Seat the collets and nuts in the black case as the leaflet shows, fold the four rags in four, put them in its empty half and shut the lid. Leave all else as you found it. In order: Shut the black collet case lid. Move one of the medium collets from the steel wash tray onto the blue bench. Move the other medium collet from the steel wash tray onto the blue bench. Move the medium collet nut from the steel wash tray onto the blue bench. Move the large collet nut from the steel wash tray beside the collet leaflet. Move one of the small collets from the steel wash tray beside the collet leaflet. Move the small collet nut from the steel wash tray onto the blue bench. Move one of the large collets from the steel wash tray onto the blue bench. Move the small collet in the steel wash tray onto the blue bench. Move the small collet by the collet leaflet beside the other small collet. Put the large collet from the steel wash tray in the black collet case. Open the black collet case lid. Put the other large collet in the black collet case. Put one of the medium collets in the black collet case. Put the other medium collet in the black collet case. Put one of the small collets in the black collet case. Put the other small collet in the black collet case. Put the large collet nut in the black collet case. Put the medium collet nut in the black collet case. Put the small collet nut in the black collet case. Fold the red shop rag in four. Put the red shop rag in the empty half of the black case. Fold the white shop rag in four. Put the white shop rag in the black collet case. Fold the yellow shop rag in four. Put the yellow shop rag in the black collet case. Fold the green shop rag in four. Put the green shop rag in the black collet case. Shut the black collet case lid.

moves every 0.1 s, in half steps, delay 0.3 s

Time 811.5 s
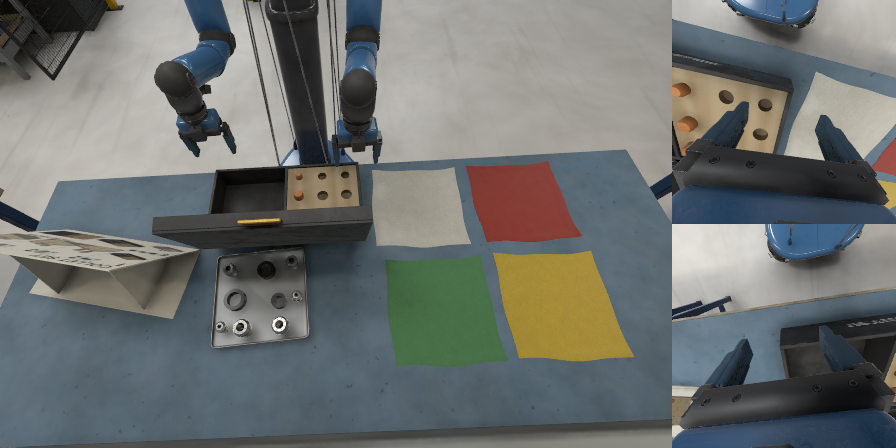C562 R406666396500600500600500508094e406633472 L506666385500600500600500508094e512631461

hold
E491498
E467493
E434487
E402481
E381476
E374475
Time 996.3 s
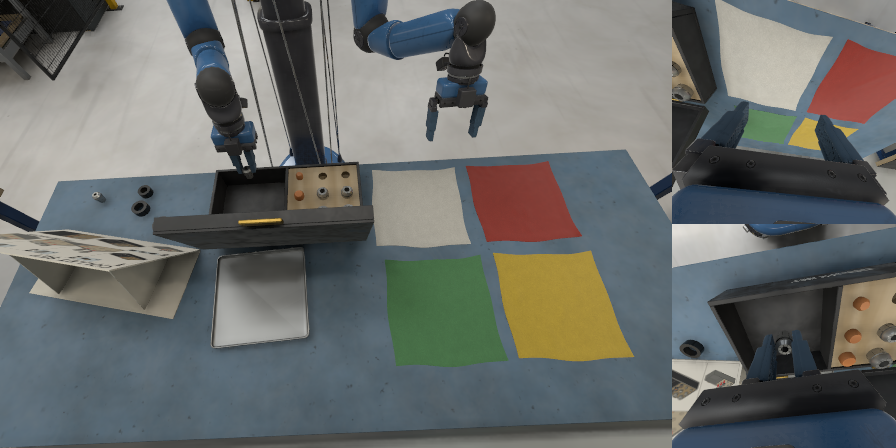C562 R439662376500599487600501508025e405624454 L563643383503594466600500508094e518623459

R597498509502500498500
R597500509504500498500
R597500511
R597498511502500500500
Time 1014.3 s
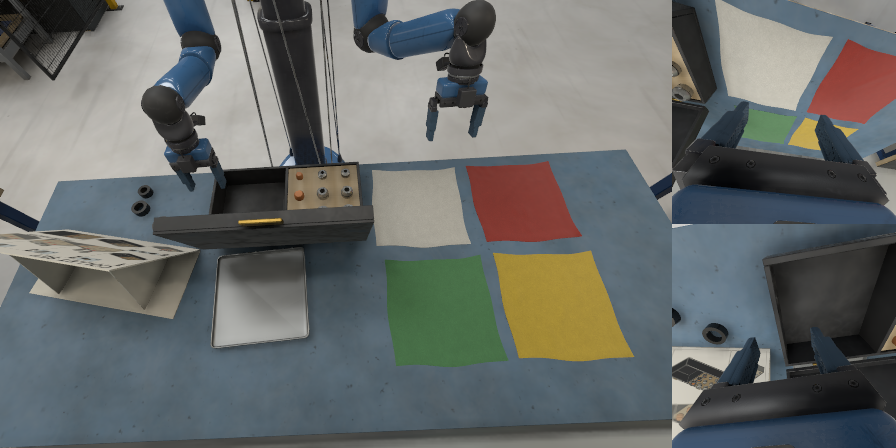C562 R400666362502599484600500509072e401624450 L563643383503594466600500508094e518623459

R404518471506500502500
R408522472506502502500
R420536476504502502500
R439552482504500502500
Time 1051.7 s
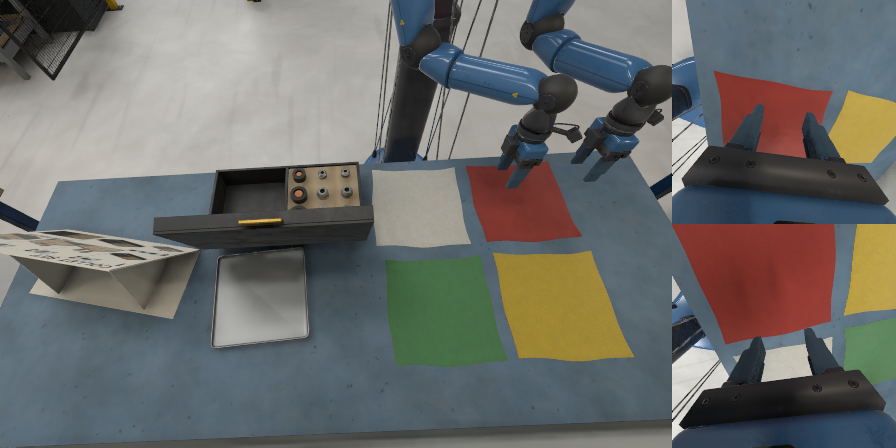C562 R604671369501599488505488401056e546617431 L653671372501599488505488401055e630624455

R494564500510500499500 L494564498510500501500
R498552500 L496554502
R500542502 L498542502
R500530502 L500530502
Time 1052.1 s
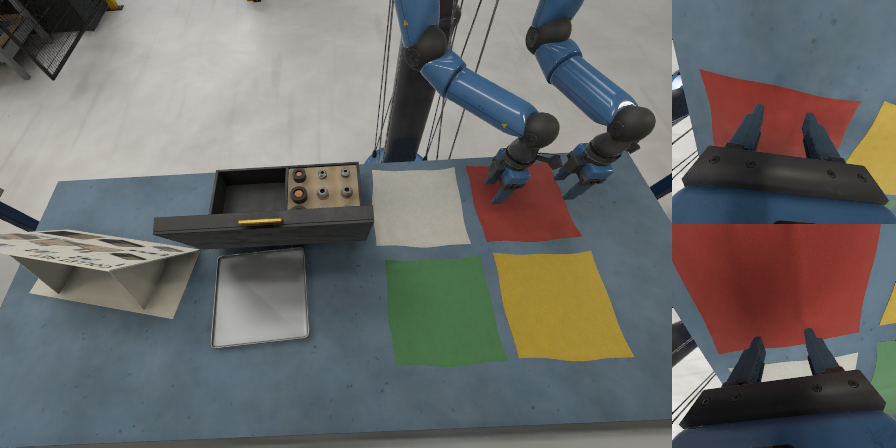C562 R602688368500600500505500400056e548614426 L652688371500600500505500400055e631623448

R500520502 L500520500
R500510500 L500510500
hold
R498502500500500500497
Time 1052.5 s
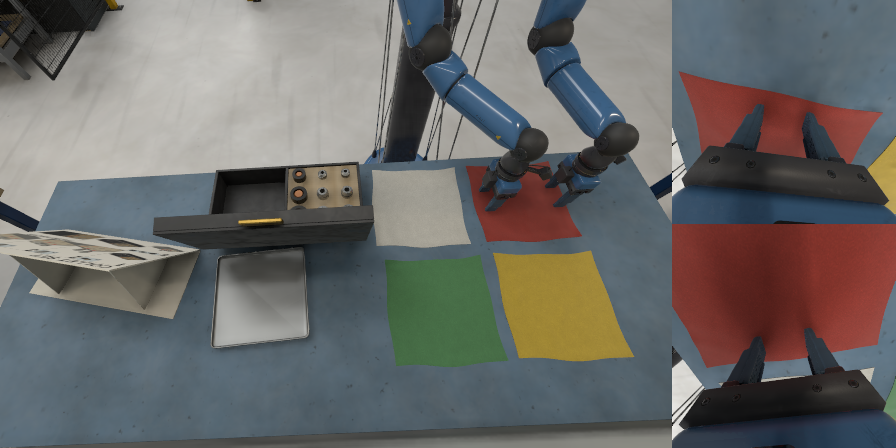C562 R602696369500600500505500400056e550613424 L651696371500600500505500400055e631623447

R498502500500500500508
hold
hold
hold
R500502502
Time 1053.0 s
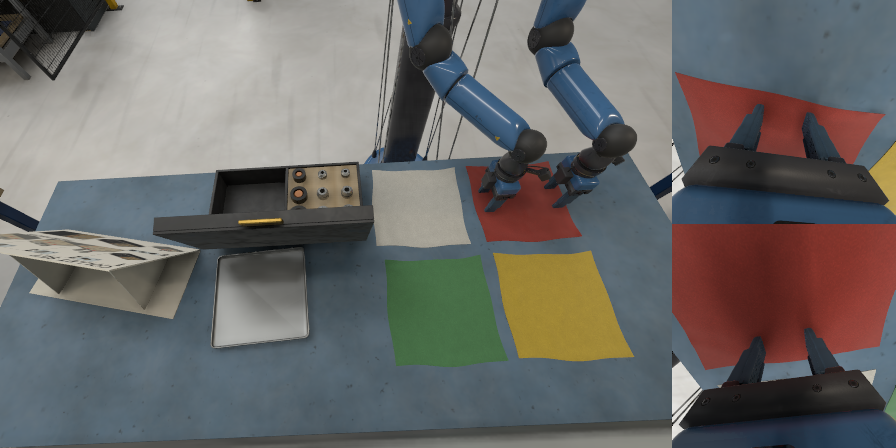C562 R602696369500600500505500400053e550613424 L651696371500600500505500400055e631623447

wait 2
R500502500500500500490 L500502500500500500490
R500502500500500500490 L500502500500500500490
R498502502500500500490 L500502500500500500490
hold
R500502500500500500504
L500502500500500500503
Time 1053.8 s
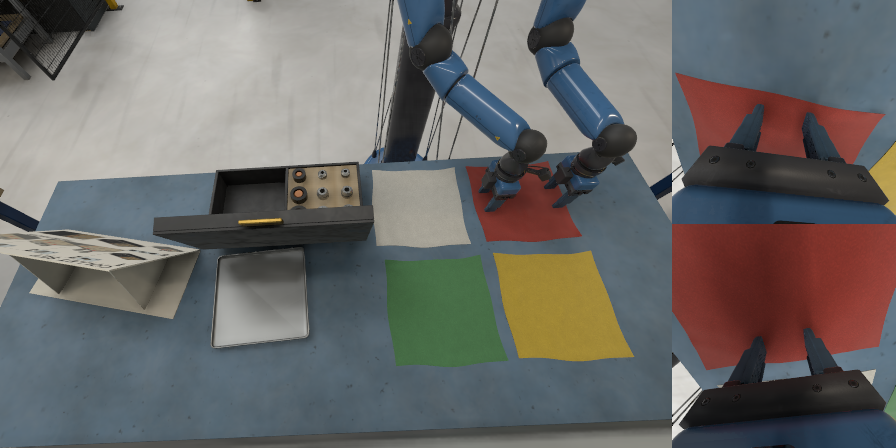C562 R602696369500600500505500400045e550613424 L651696371500600500505500400054e631623447

hold
R500502500500500500490 L500502500500500500494
R500502500500500500490
R500502500500500500490 L500502500500500500490
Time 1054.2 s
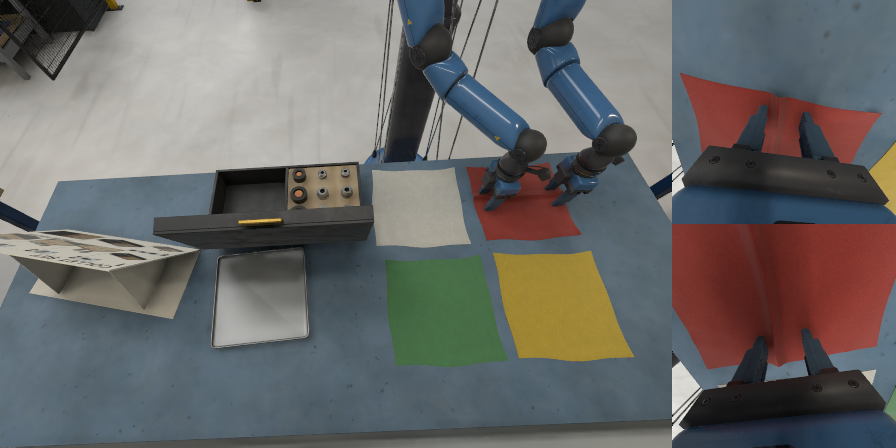C562 R602696369500600500505500400048e550613424 L651696371501600500505500400046e631623447

L500502500500500500490
hold
L500502500500500502503
R500502500500500500493 L500502500500500502494
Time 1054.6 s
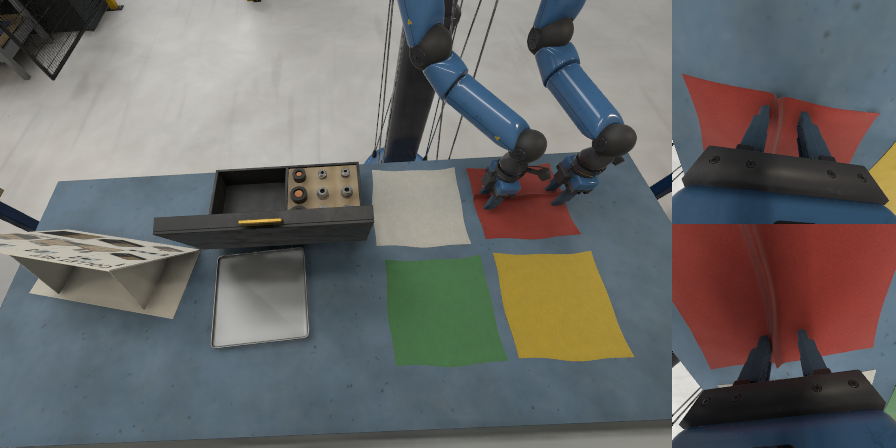C562 R602696369500600500505500400039e550613424 L651696371501600500505500400038e631623447

L500502500500500500490
L500502500500500500490
R498502502500500500504
L500502500500500500503
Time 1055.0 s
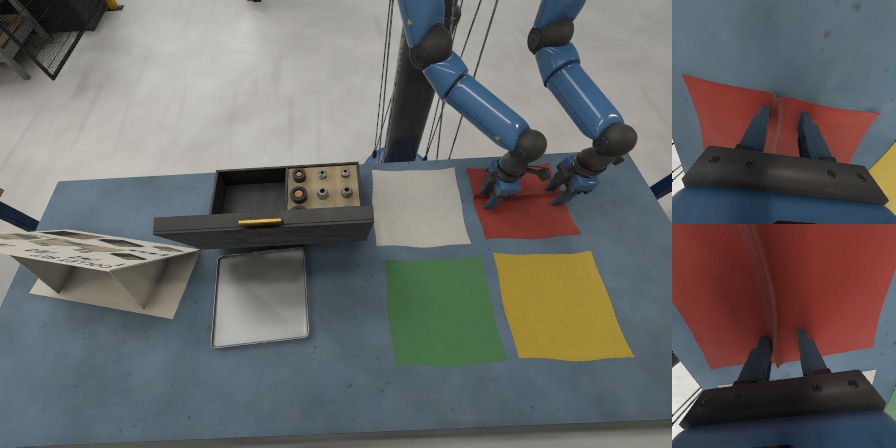C562 R602696369500600500505500400039e550613424 L651696371500600500505500400037e631623447

R500502500
R500502500
hold
R500502500500500500490 L500502500500500500490
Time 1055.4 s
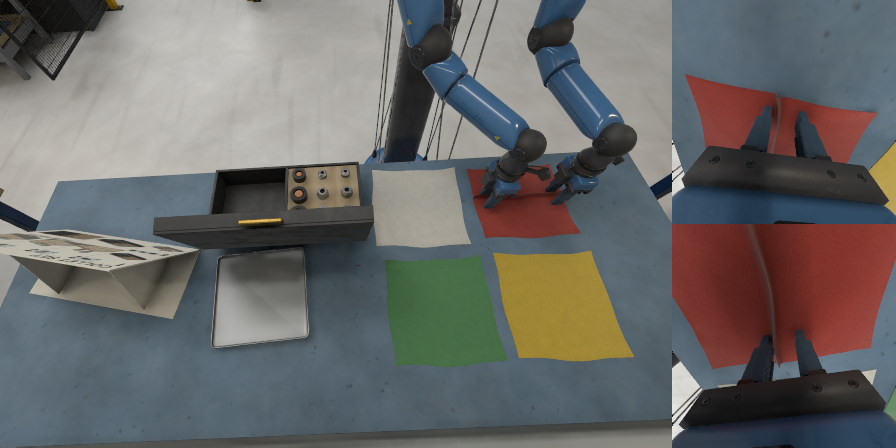C562 R602696369500600500505500400033e550613424 L651696371500600500505500400034e631623447

L500502500500500500490
R500502500500500500490 L500502500500500500490
R500502500500500500497
R498502500500500500504
L500502500502500500503
hold
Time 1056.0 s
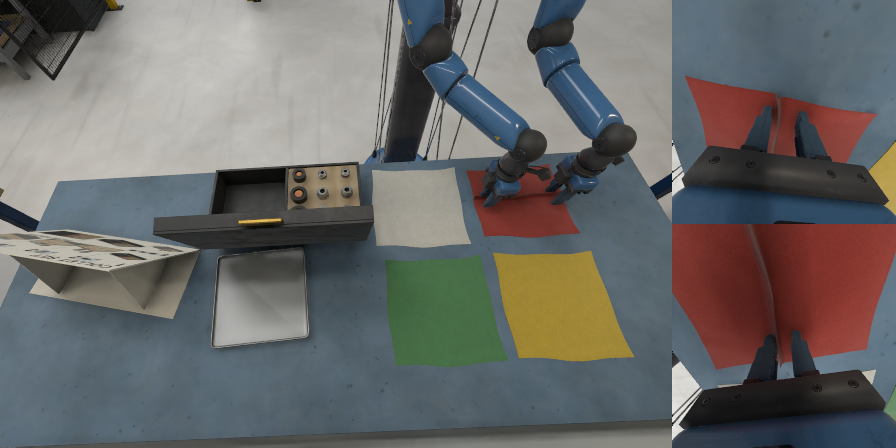C562 R602696369500600500505500400023e550613424 L651696371500600500505500400024e631623447

R500502502
R500502502500500500490 L500502500500500500490
R500502500500500500490 L500502500500500500490
R500502500500500500490 L500502500500500500490
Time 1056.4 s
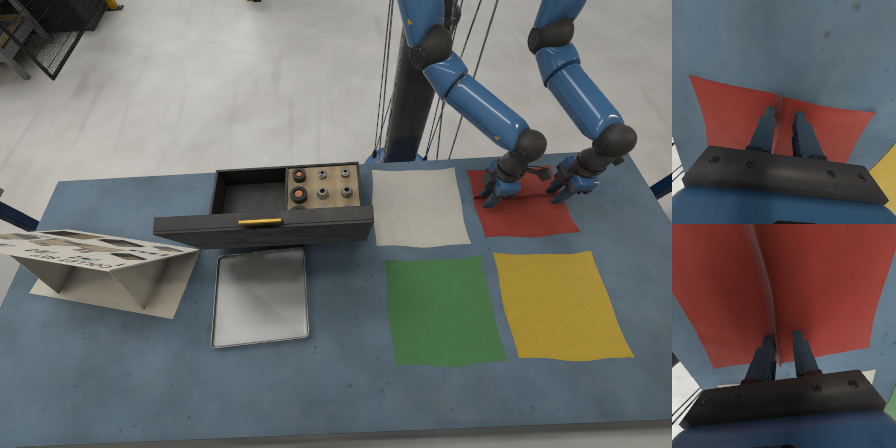C562 R602696369500600500505500400027e550613424 L651696371500600500505500400027e631623447

hold
hold
R498502500500500500503
R498502500500500500493 L500502500500500500492
R500502502500502500490
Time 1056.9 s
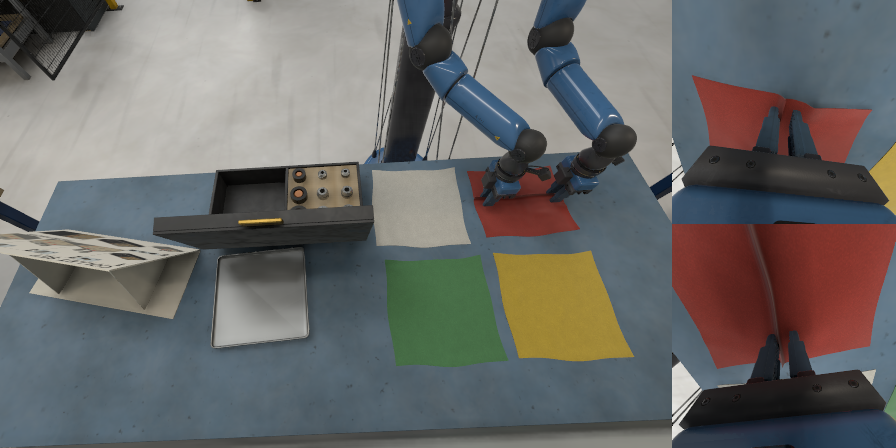C562 R602696369500600500505500400017e550613424 L651696371501600500505500400018e631623447

R500502502500500502490
R498502500500500502490
R500502500500500500500
R500502500
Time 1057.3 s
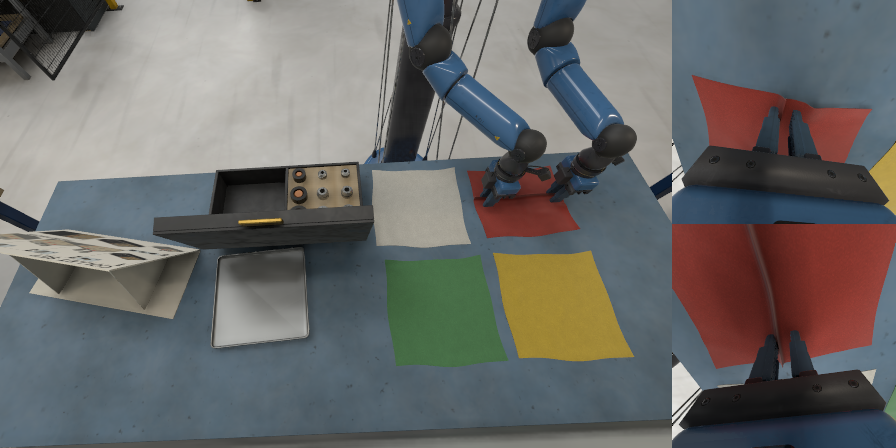C562 R602696369500600500505500400011e550613424 L651696371501600500505500400012e631623447

hold
R498502500500500500495 L502502498500500500495
R500502500500500500495 L502502498500500500495
R500502500
hold
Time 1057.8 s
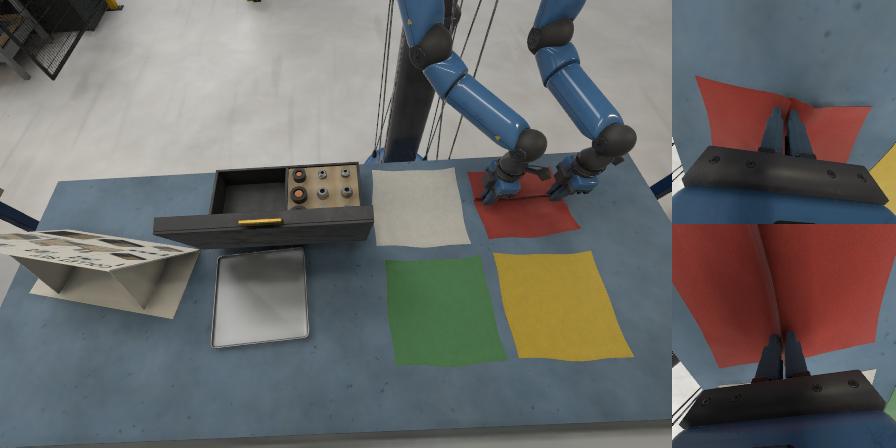C562 R602696369500600500505500400004e550613424 L651696371501600500505500400004e631623447

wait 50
R500486496 L500486496
R501468492 L501468490498500500500
R501454488498500500500 L501454488
R499448488 L499446488498500500500
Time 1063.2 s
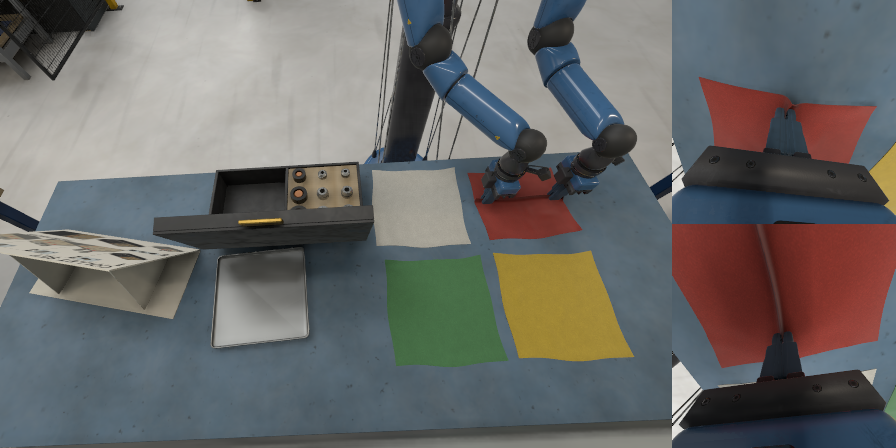C562 R602695369500600500505500400003e550613424 L651696371500600500505500400003e631623447

R499444488498500500500 L499444488
R501444486498500500500 L501446486498500500500
R501446482498500500500 L502446480
R502450476498500500500 L502448476498500502500
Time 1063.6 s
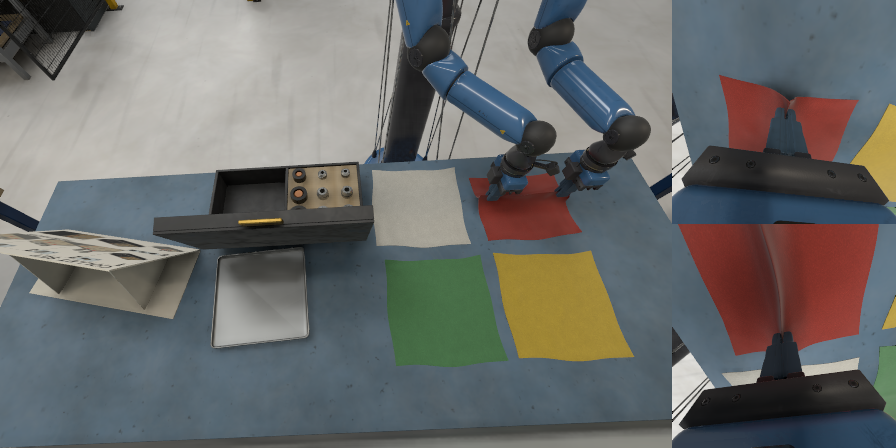C562 R602685366500600499505499400003e548614425 L651685368501600499505499400003e631623446

R500454470498500502500 L500452470496500502500
R501456464496500502500 L501456464496500500500
R501460458496500500500 L501462458496500500500
R502466454496500500500 L502466454496500500500
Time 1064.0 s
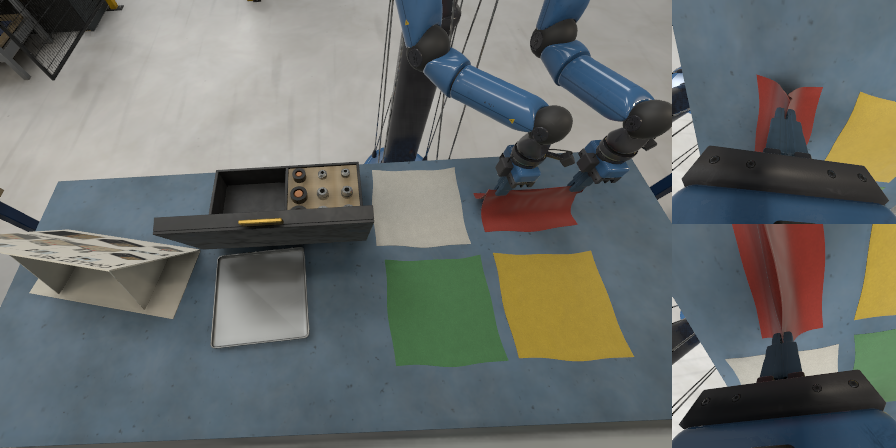C562 R603673362501600497505497400003e549613422 L652673364500600497505497400003e632622442

R502470456496500500500 L502470456496500500500
R503474460496500500500 L503474460
R503480466496500500500 L503480468496500500500
R500486476 L502486476
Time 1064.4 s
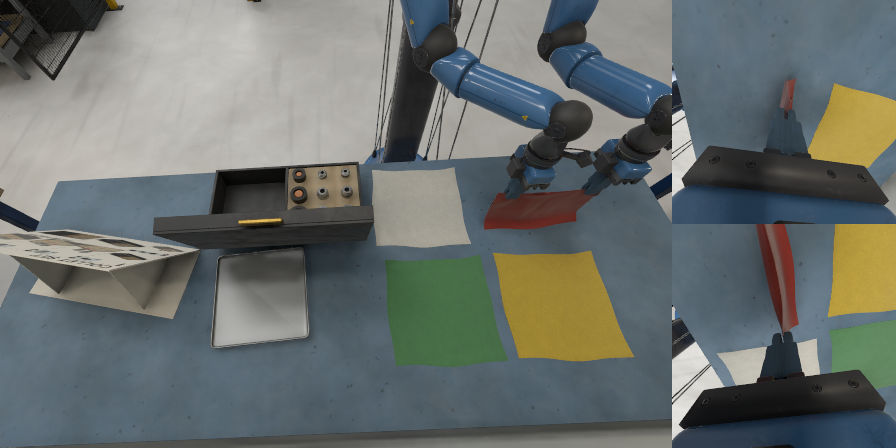C562 R603664351500600493505493400003e552609417 L652664353500600493505493400003e634619434

R499490490 L501492488
R500496498
hold
hold
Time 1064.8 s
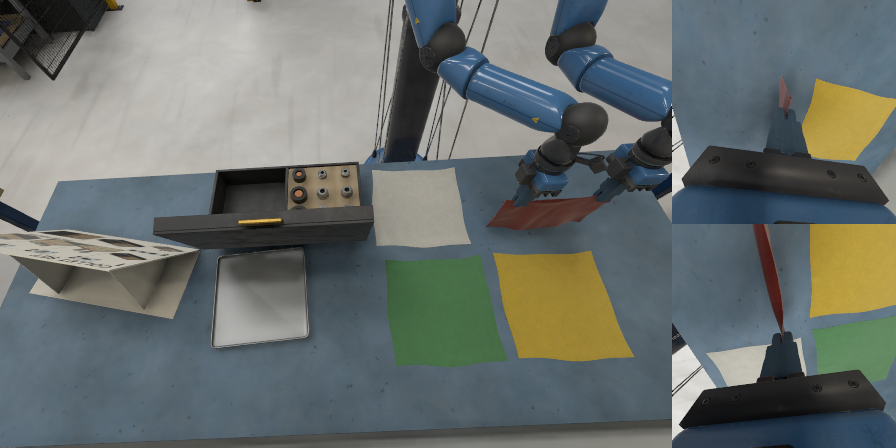C562 R603661345501600492505492400003e553606413 L652661347501600491505491400003e635617429

hold
hold
R500500502
hold
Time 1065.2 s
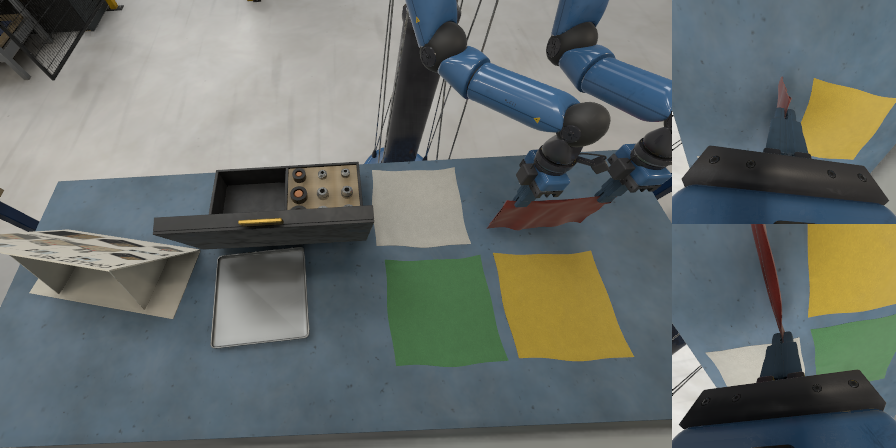C562 R603661345501600492505492400003e553606413 L652661348501600491505491400003e635617429

hold
hold
hold
hold
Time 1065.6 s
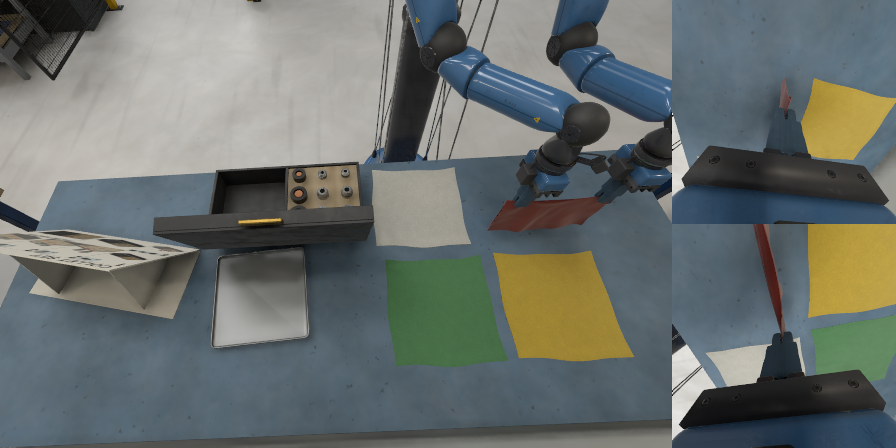C562 R603661345501600492505492400003e553606413 L652661347501600491505491400003e635617429

hold
hold
hold
hold
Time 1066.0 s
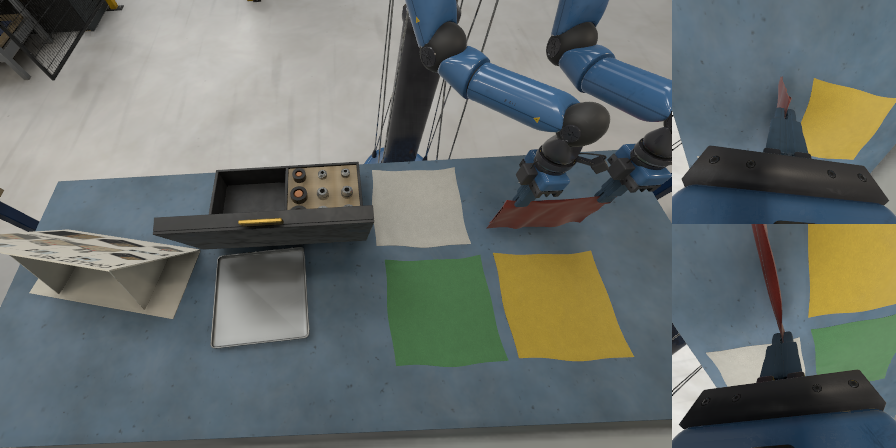C562 R603661345501600492505492400003e553606413 L652661348501600491505491400003e635617429

hold
R499508516496500500500 L499508514496500500500
R498518530492500499500 L498518528492500499500
R497522538488500501500 L497522538490500499500
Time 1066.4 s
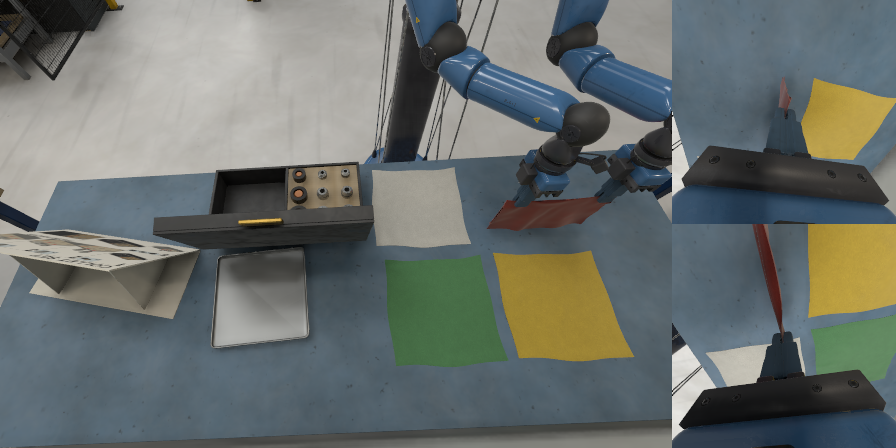C562 R603661345501600492505492400003e553606413 L652661348501600491505491400003e635617429

R499522540488500501500 L499522542488502499500
R499526542488500499500 L499524542486502499500
R497528540486500499500 L497526540486500501500
R497528538484500499500 L497526538486500501500
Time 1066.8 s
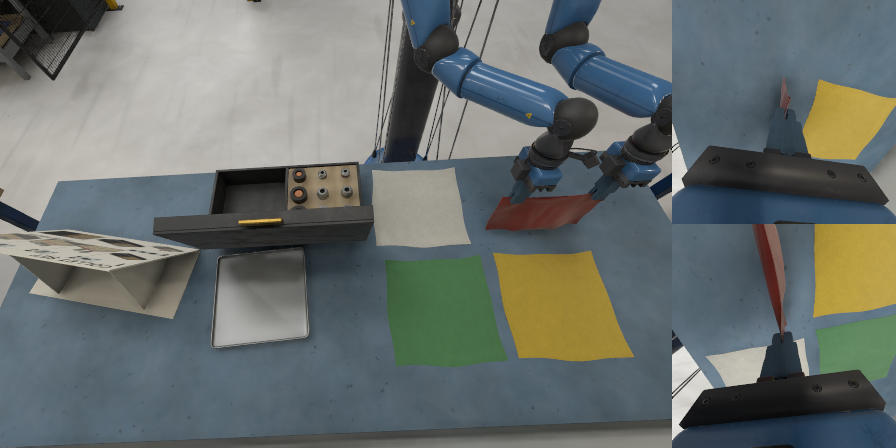C562 R603665352500599485505485401003e550612422 L652665354501599485505485401003e633621441

R499526538486500499500 L499526538486500499500
R499526538486500499500 L499528538486500499500
R497528538486500499500 L497528538486500499500
R497530538490500499500 L499530538490500499500
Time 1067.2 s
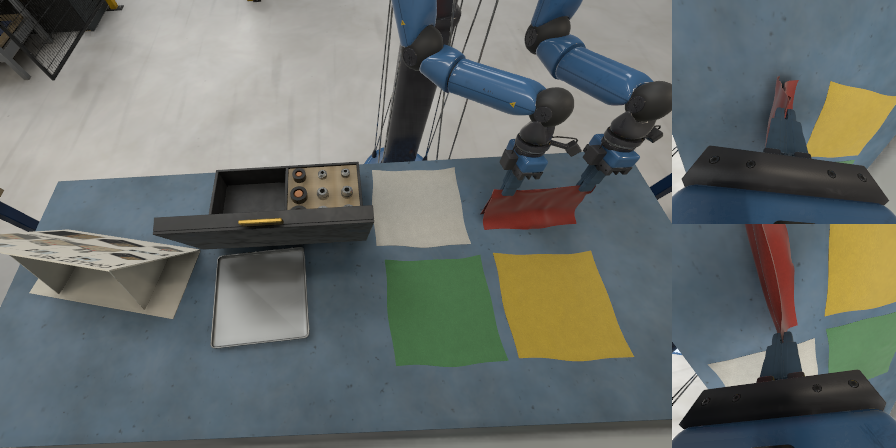C562 R603671361501597474504474403003e544618433 L652671363501597475504475403003e629624456

R499532538 L499532540494500500500
R499532538498500500500 L497532538496500500500
R497534536496500500500 L497534536496500500500
R499534534492500499500 L499534534494498500500
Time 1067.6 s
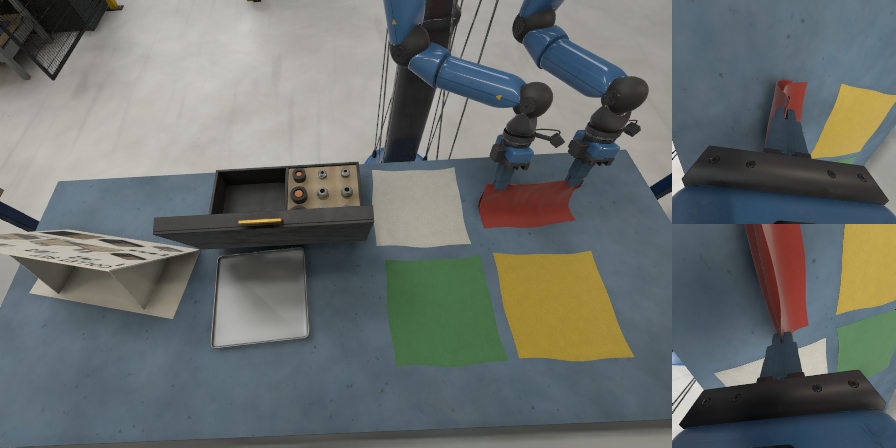C562 R602677369502594466504466406003e539621440 L651677371501594466504466406003e626625468

R499536534492500499500 L499534534492500499500
R497532532490500499500 L499532532490500499500
R498530528488500499500 L500530528488500499500
R498524520490500499500 L498524520490500499500
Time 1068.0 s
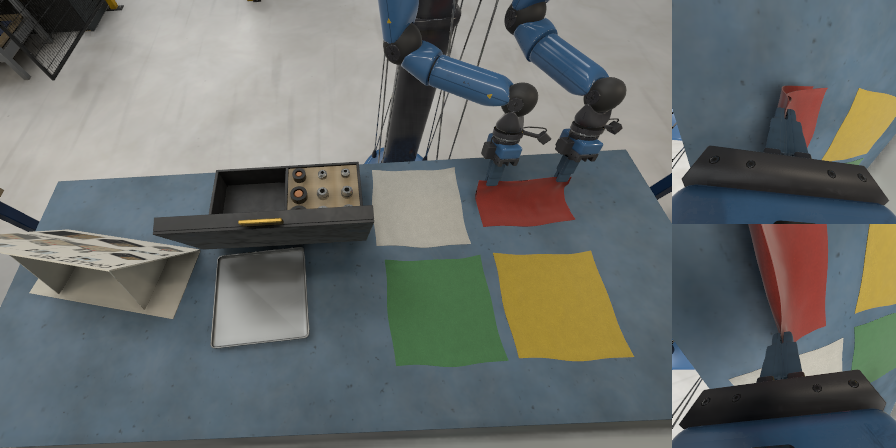C562 R602685377502593462504462408003e535622445 L651685379502593463504463407003e622624477

R499516514494500500517 L499516514492500499517
R500508506 L499508508
hold
R500500500
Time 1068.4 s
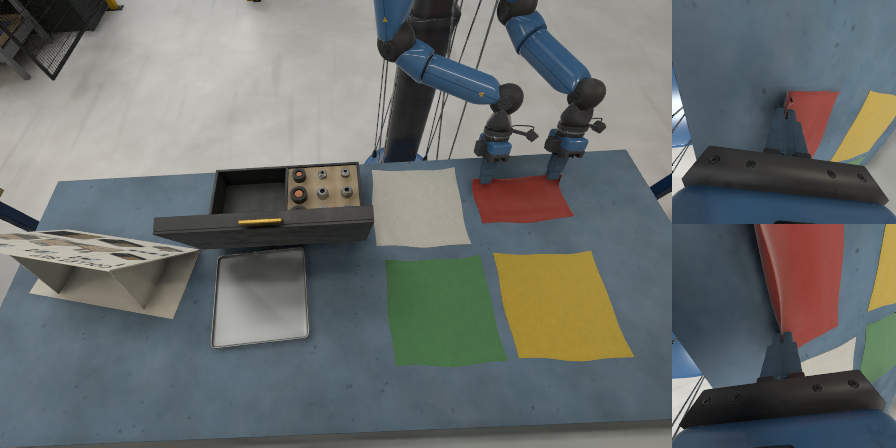C562 R602691383502589455504455411003e533623449 L651691384502590456504456411003e619622483

hold
hold
hold
hold
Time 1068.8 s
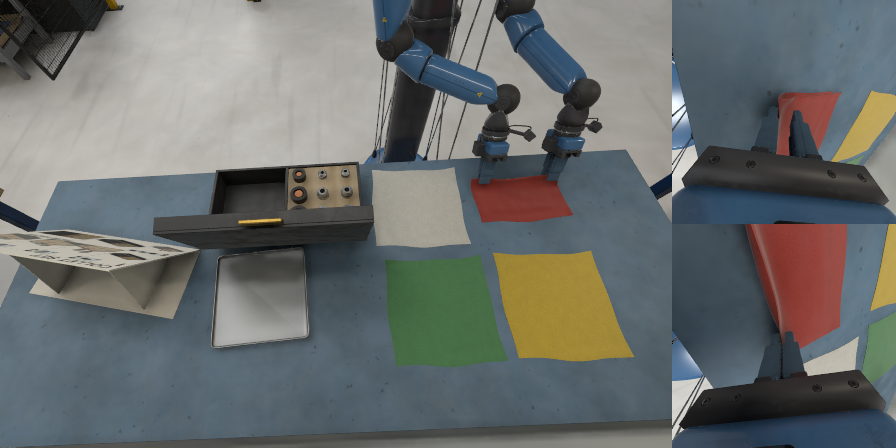C562 R602692383502589455504455411019e532623449 L651692385502589455504455411020e619622484

R500482502506498500500 L500496500502500500500
R502466502512494501500 L500490500504500500500
R506460500516490503500 L500486500504500500500
R510462497518484505504 L500486502506498500500
R515474493514474505500 L500484502506498498500
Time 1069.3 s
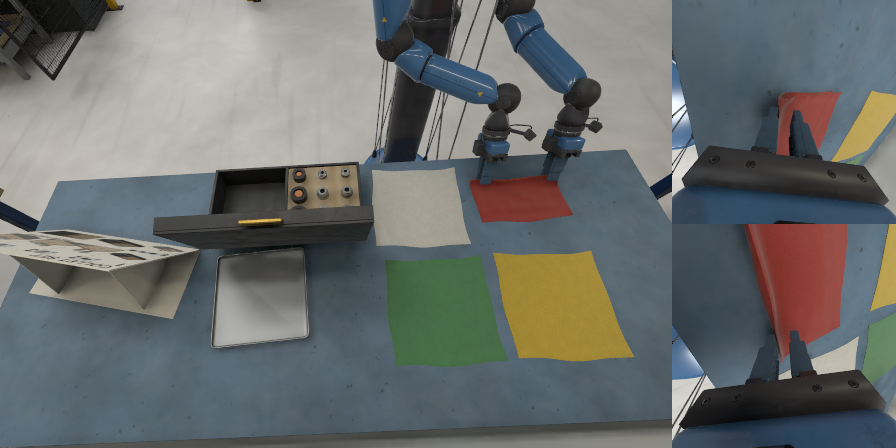C562 R602688383503591459506459409020e532623448 L651691385502590456504456410020e619622483

R517486491507468507507 L500482500506500498500
R519494491505466508500 L502480502508500501500
R519496489505466506500 L504478502508500501500
R519498489505466506500 L506478498508500499500
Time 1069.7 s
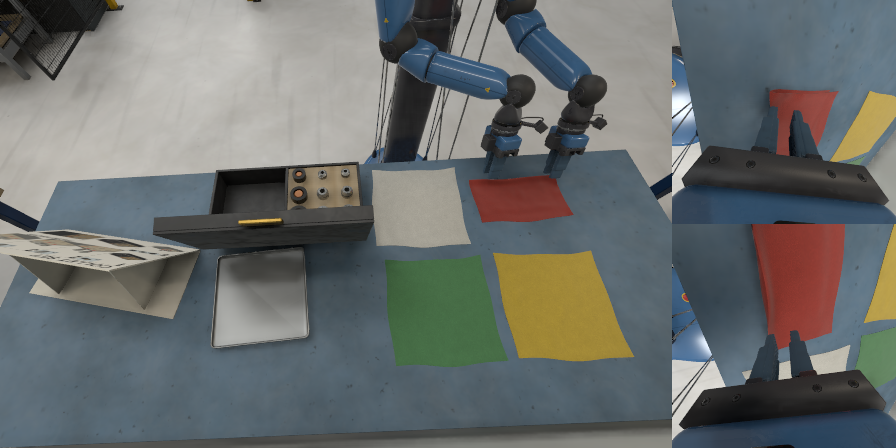C562 R604683382505595468521468408027e535622445 L651688385503591459504459409020e620623483

R521498490505466506505 L510476495508500499505
R521498490505466506500 L515476493508500501500
R521496490505466506500 L519478493508500501509
R519498489507466507500 L523478490506500500500
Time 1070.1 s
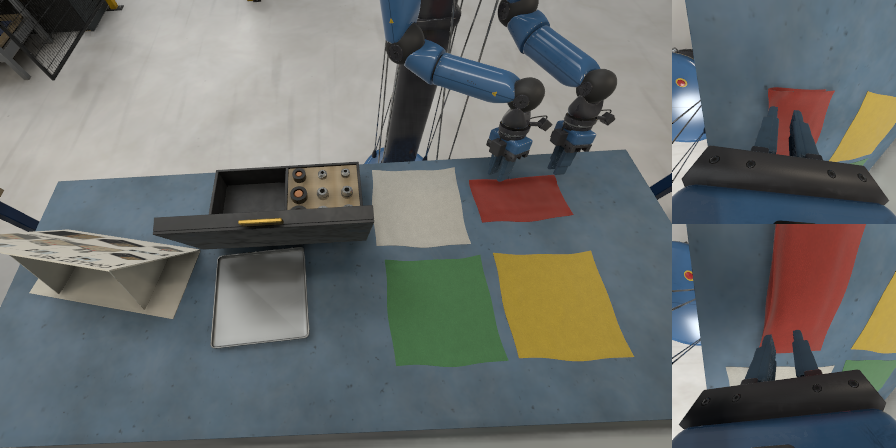C562 R609682380508596475550474417032e540621441 L652682385503594466504465406020e621623480

R519498489507464507505 L525480490504500500503
R519496489505466506500 L525480488506500500500
R519496489505466506503 L525480488506500500504
R519498489505466506500 L525480488506500500500
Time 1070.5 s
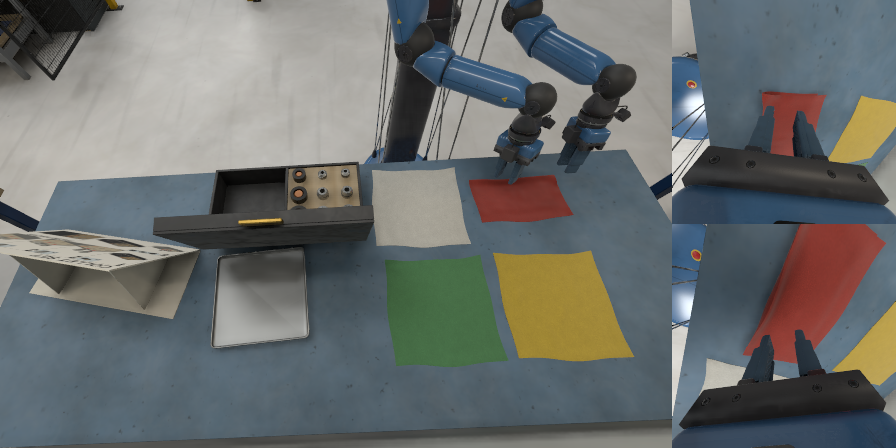C562 R614681377509598482572481433037e545618436 L657677383503595470504470405032e623624474

R519498489505466506500 L525480490506500500504
R519498489505466506500 L525480490506500500500
R519496489505466506505 L525480488504500500503
R519496489505466506500 L525480488504500500500
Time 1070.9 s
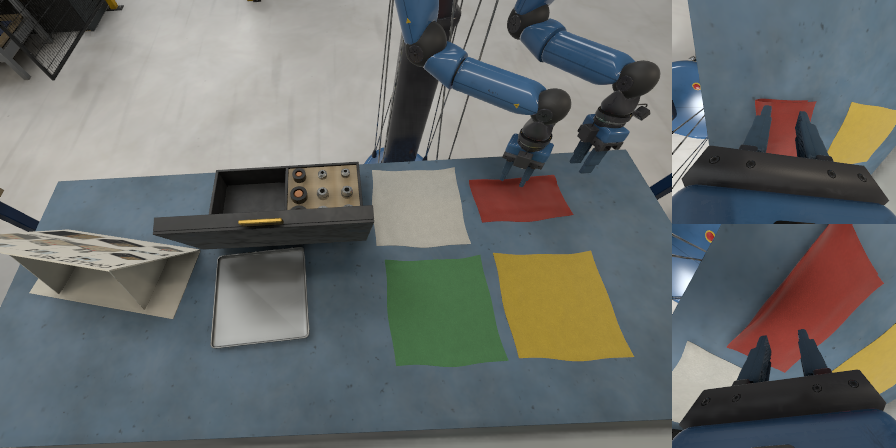C562 R618681375508599487586487450040e551615431 L662673381502596474504474404040e626625467

R519498489505464506503 L525480490506500500504
R519498489505464506500 L525478490506500500500
R517496489505466506500 L525478490506500500503
R517496489505466506500 L525480488506500500500
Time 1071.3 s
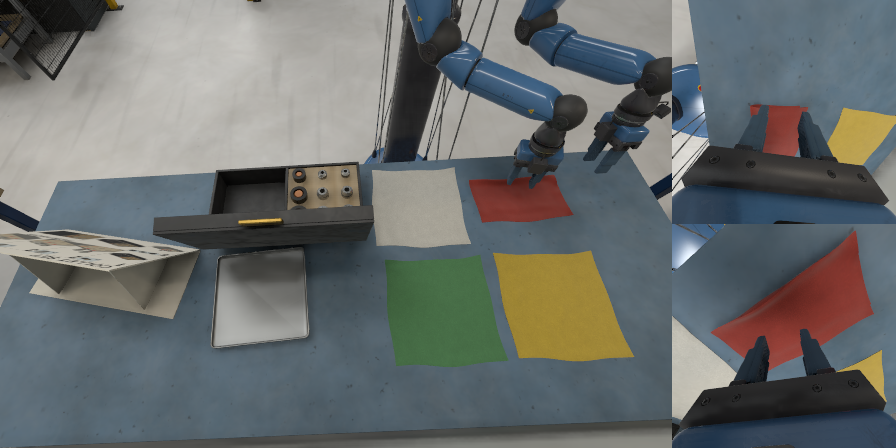C562 R622681373505600493597494475048e558610425 L668669378502597477504477403047e629624460

R517496489505468506500 L525482490506500500500
R511496493504480504500 L514488495
R504498498502494500503
L500498500
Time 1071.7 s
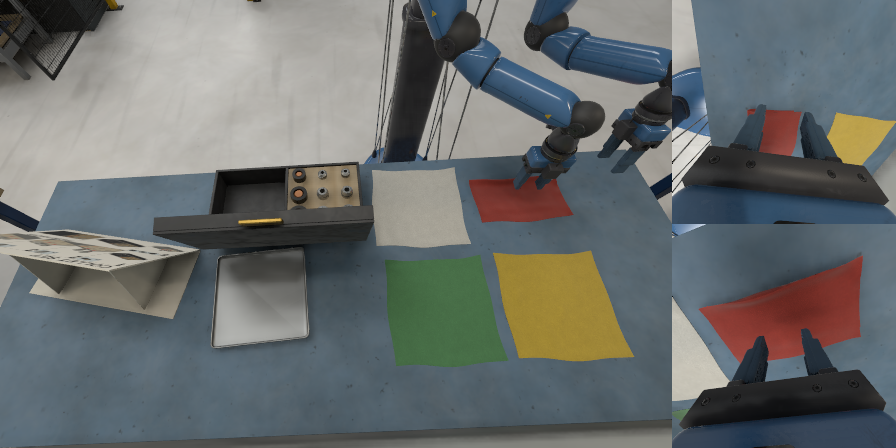C562 R626680370501600499600499502048e565603419 L673665376501598482504482402050e634624453

hold
hold
hold
hold
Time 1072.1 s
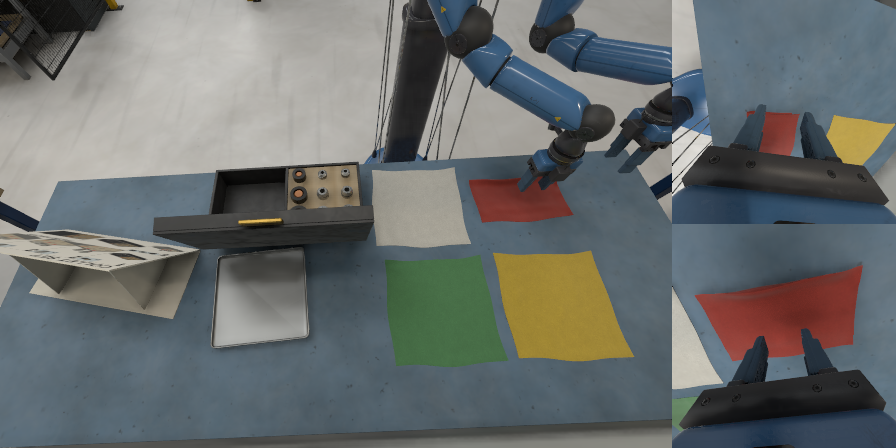C562 R627680370500600500600500508048e566602418 L675664375501599483504483402050e634623452

hold
R500504502 L498504500
R498518502e500520502 L498516500e500518502
R498532500e498538502 L500532502e500536500
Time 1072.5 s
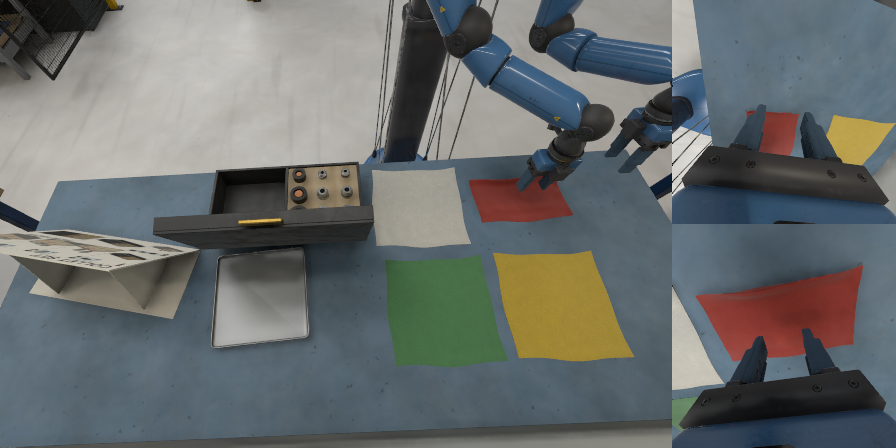C562 R627680370500600500600500507051e566602418 L675664375501598483504483402050e634623453

R500538500e498544502 L500538502e500542500
R502532498e500536500 L500532498e500534500
R502518500e500520500 L500518498e500520500
R500504500 L500504500
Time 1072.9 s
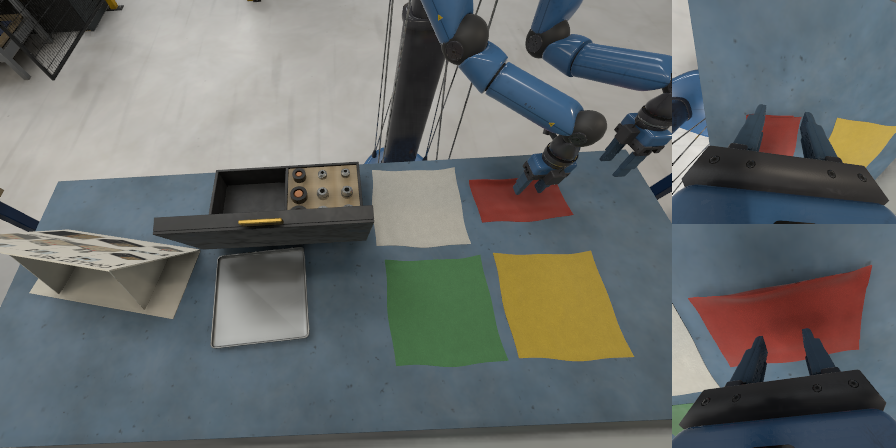C562 R627686370500600500600500507051e566608418 L674670376501598483504483402050e634630453

hold
hold
hold
R500502500
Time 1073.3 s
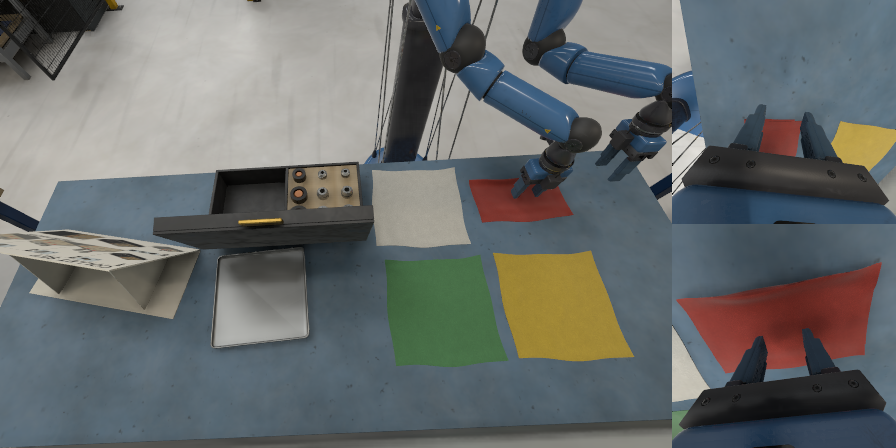C562 R627689370500600500600500507051e566610418 L675672375501598483504483402050e634632452

R500512500
R500522500
R500526500
R500524500498500500500
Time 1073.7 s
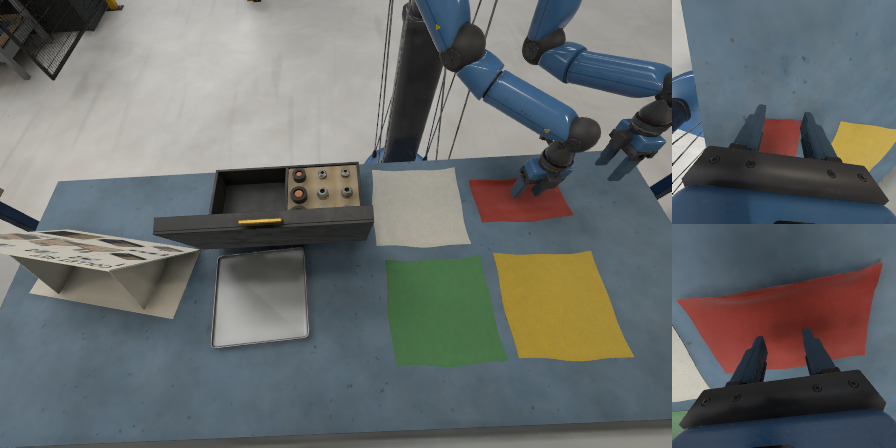C562 R627690370500600500600500507051e567610418 L674672375501598483504483402050e634632453

R500520500
R500514500
R500506500
R498504500500500500497
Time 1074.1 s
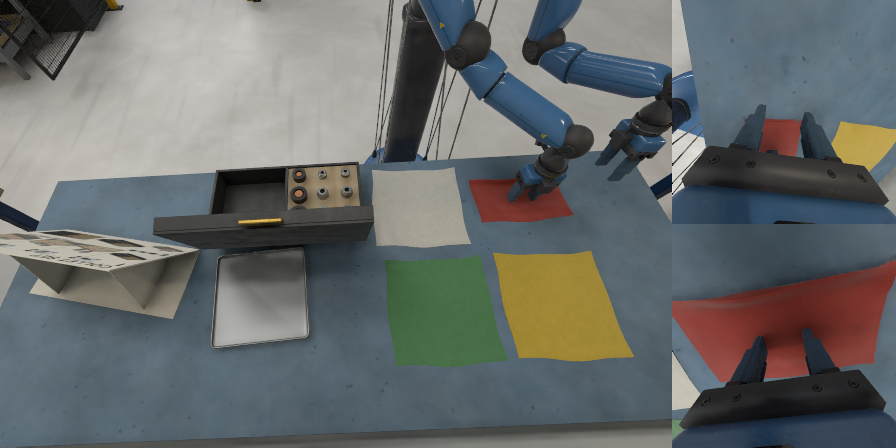C562 R627695370500600500600500507051e568608417 L674672375501598483504483402050e634632453

hold
hold
R500504500500500500509
hold
